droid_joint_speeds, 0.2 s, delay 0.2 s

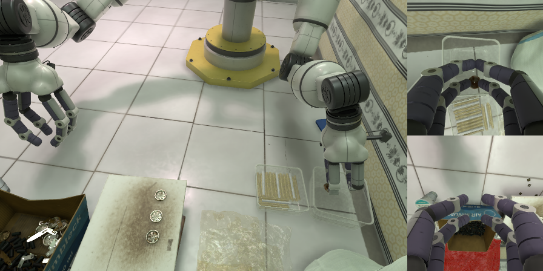R joints 68 43 -20 90 48 -104 -77, 914 -594 240, 24 1 -97, -4 100 0, 31, tips 29 -28 235, 29 28 235, -29 28 235, -29 -28 235. L joints 59 -12 -1 88 -31 -106 164, 933 344 129, 23 32 -92, 96 -20 18, 0, tips 29 9 230, 29 -10 229, -29 -23 235, -29 21 235. Torso joints 21. Camera 1376 -85 806, -67 -4 -74, -8 100 2

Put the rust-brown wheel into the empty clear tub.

[0.00, 0.00, 0.00, 0.00, 0.00, 0.00, 0.00, 0.85, 0.000, 0.000, 0.000, 0.000, 0.000, 0.000, 0.000, 0.000, 0.000, 0.000, 0.000, 0.000, -0.04, 0.09, 0.02, -0.20, 0.10, 0.22, 0.09, 1.00, 0.000, 0.061, 0.025, 0.000, -0.081, 0.035, 0.000, -0.080, 0.040, 0.000, 0.080, 0.040, -0.001]
